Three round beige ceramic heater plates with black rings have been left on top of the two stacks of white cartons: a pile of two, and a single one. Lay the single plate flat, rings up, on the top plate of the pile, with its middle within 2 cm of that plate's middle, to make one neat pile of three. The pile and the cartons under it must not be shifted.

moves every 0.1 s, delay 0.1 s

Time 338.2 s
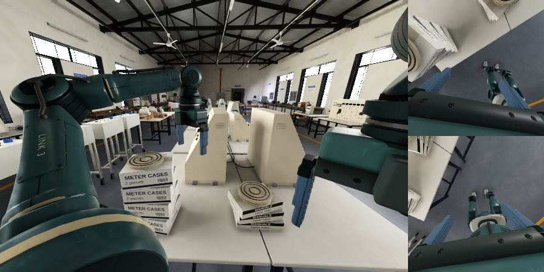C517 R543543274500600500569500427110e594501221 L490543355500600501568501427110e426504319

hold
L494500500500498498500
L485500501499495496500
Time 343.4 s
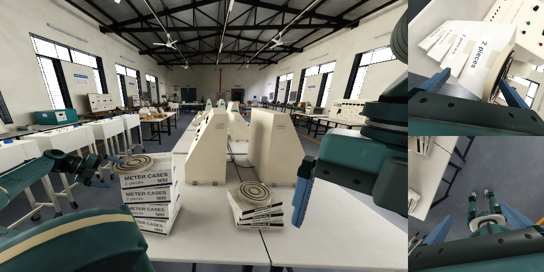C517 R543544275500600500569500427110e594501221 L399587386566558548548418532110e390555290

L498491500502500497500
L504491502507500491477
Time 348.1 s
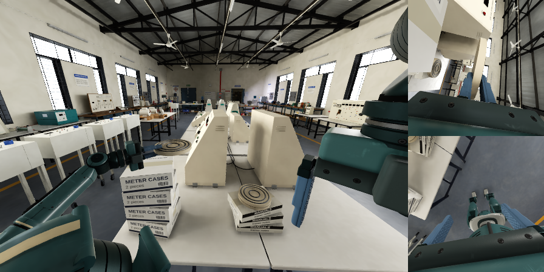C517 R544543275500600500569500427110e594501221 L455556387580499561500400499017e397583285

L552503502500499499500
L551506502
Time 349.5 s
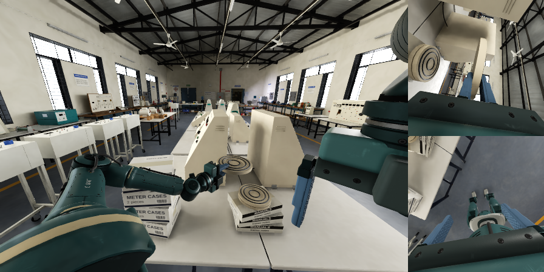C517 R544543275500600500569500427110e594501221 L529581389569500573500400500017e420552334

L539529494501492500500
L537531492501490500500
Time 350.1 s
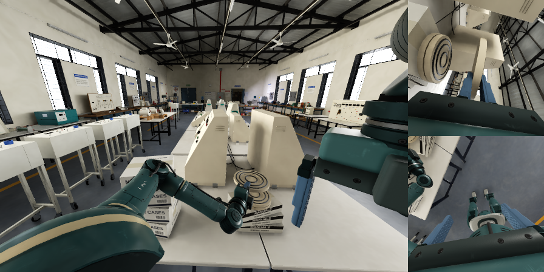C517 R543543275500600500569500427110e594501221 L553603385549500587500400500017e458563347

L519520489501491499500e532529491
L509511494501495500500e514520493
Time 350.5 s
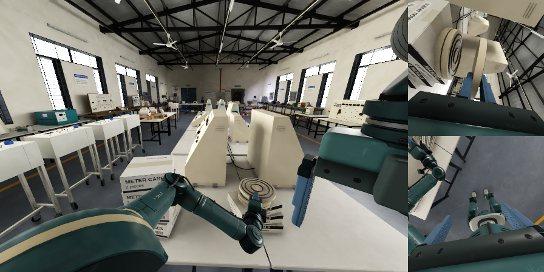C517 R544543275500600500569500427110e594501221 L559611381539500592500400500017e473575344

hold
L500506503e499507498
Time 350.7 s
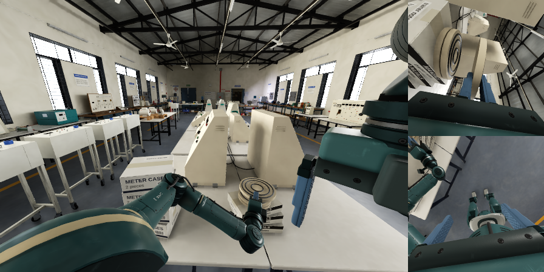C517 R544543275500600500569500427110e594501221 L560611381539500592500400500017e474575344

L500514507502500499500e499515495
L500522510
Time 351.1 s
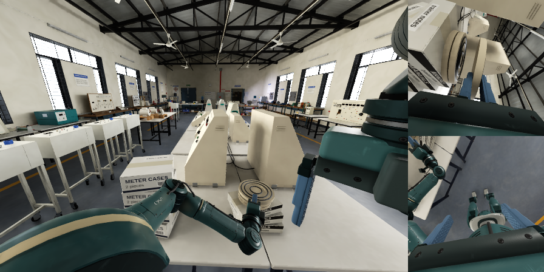C517 R544543275500600500569500427110e594501221 L560618385539499592500400499017e474579342

L500517503
L500511501
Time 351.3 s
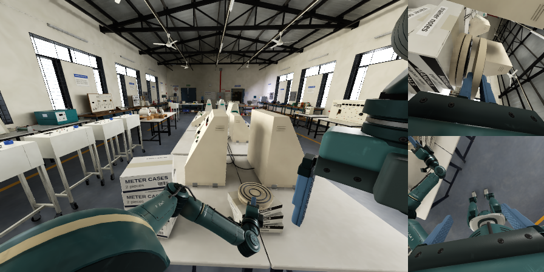C517 R543543275500600500569500427110e594501221 L559623386539499592499400499017e475582341

L500508500501500499500
L500506499
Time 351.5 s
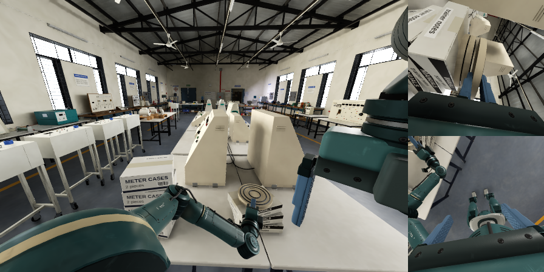C517 R543543275500600500569500427110e594501221 L560625386539499592499400499017e476584340

L500504500
hold
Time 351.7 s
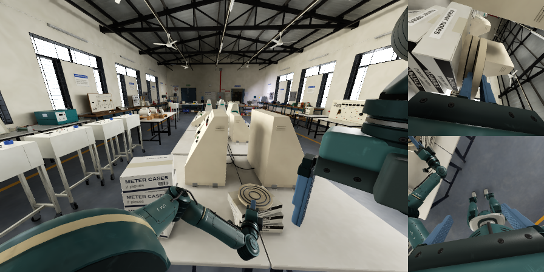C517 R543543275500600500569500427110e594501221 L560627386539499592499400499017e476585340

hold
hold
L500502500500500500513
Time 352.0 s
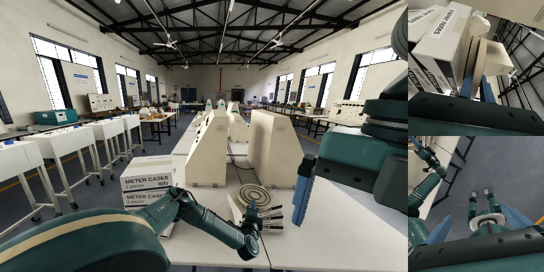C517 R544543275500600500569500427110e594501221 L560627386539498592499400499017e477585340

hold
hold
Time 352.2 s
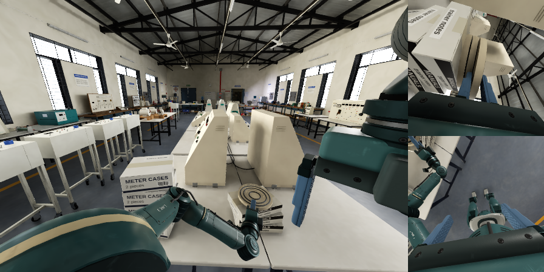C517 R544543275500600500569500427110e594501221 L560627386539499592499400499025e477585340

hold
L497499495
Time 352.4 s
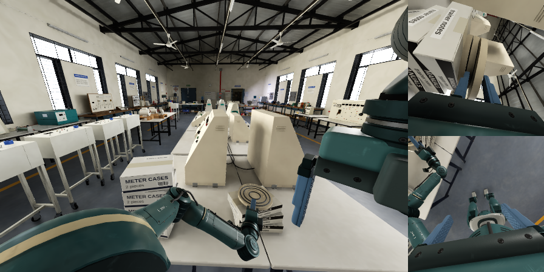C517 R544543275500600500569500427110e594501221 L560627386539498592499400499030e477585339

L494499487e496497502
L492498482
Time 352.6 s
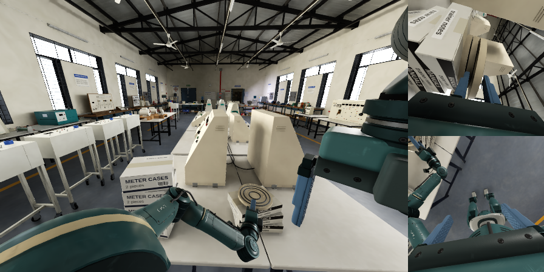C517 R544543275500600500569500427110e594501221 L559627385539498592499400499030e476585339

L492497482
L494493487
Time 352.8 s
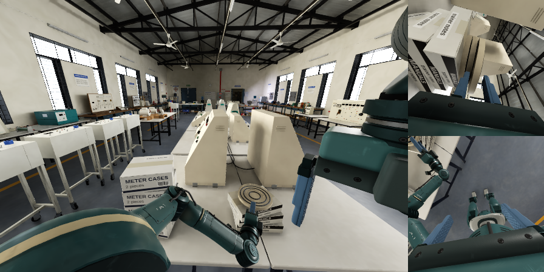C517 R544543275500600500569500427110e594501221 L557627381539498592499400499030e475585340

L497487494
L501486502
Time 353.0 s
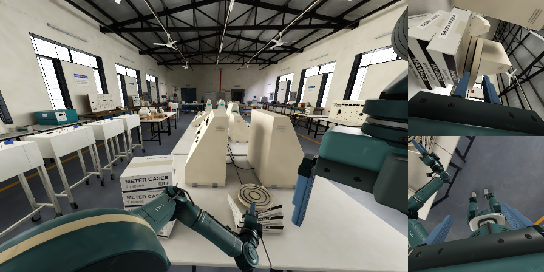C517 R544543275500600500569500427110e594501221 L556625378539498592499400499030e474585340

L505492510
L507497515
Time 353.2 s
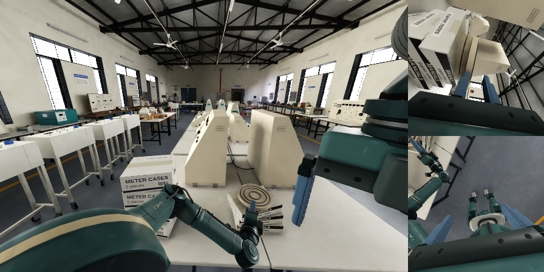C517 R544543275500600500569500427110e594501221 L557622379539498592499400499030e473583341

L507499516500500500500
L506499515e506496501
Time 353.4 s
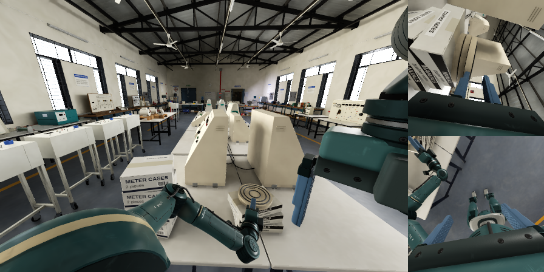C517 R544543275500600500569500427110e594501221 L558622383539498592499400499030e473583341

L505500512
L504500509
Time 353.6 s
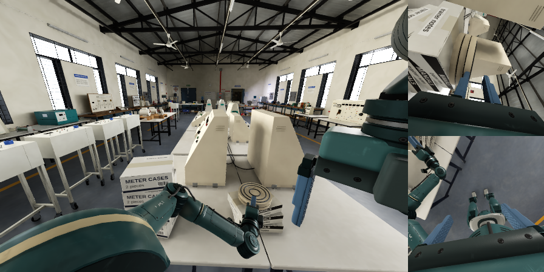C517 R544543275500600500569500427110e594501221 L559622386539498592499400499030e475582341

L503500507
L502500504
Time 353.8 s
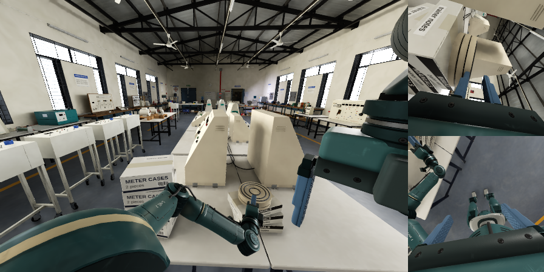C517 R544543275500600500569500427110e594501221 L560622387539499592499400499030e475582341

hold
hold
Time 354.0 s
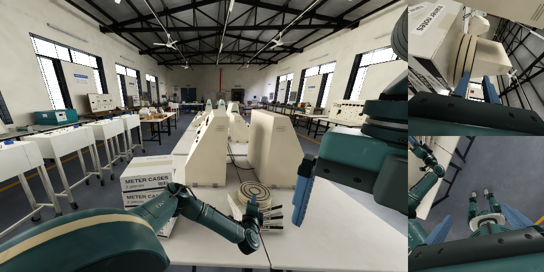C517 R544543275500600500569500427110e594501221 L560622388539499592499400499030e476582341

hold
hold
L500501500
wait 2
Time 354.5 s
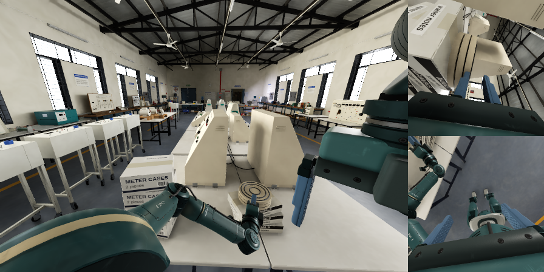C517 R544543275500600500569500427110e594501221 L560622388539499592499400499030e476582341

hold
L495498490500500500506
L490493478500500500534
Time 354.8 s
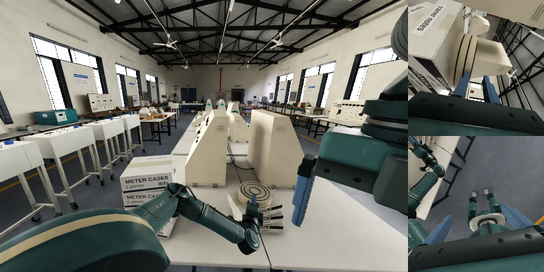C517 R544543275500600500569500427110e594501221 L560622388539499592499400499030e476582341

L486482470e486492505
L485472468500500500540
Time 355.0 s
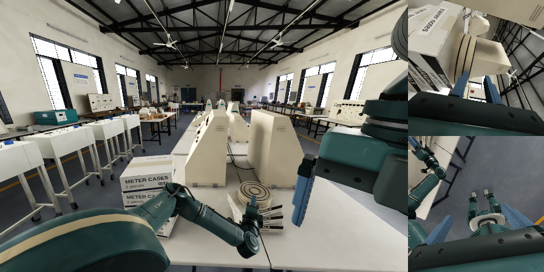C517 R544543275500600500569500427110e594501221 L558621383539499592499400499040e473582341

L487472473
L491477480
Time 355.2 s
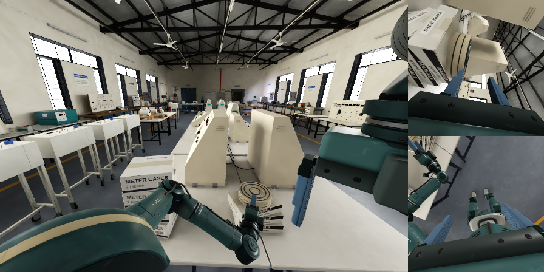C517 R544543275500600500569500427110e594501221 L555615376540499592499400499058e470580343

L496487490
L499496497
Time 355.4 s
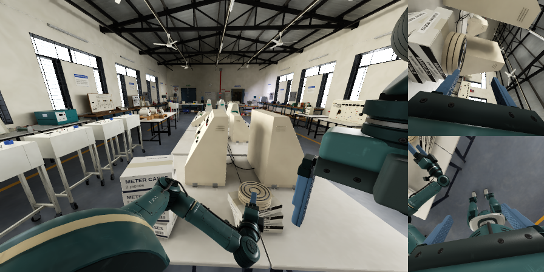C517 R544543275500600500569500427110e594501221 L553610371540499592499400499076e468578344

hold
L500500500
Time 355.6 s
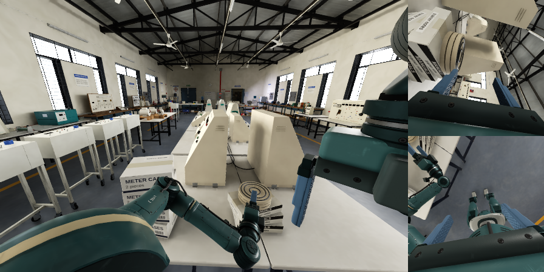C517 R544543275500600500569500427110e594501221 L553609371539499592499400499080e467578344

hold
hold
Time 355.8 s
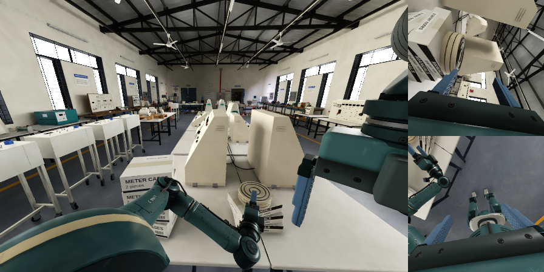C517 R544543275500600500569500427110e594501221 L553609371539499592499400499080e467578344

hold
hold
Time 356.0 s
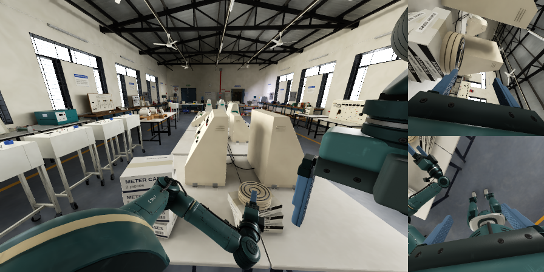C517 R544543275500600500569500427110e594501221 L553609371539499592499400499080e467578344

hold
hold
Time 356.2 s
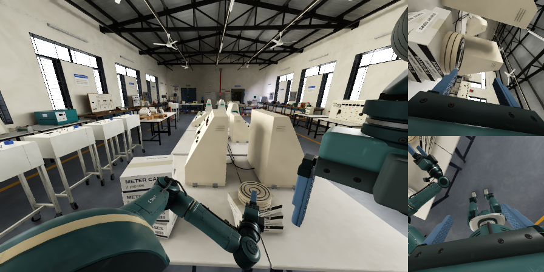C517 R544543275500600500569500427110e594501221 L553609371539499592499400499080e467578344

done
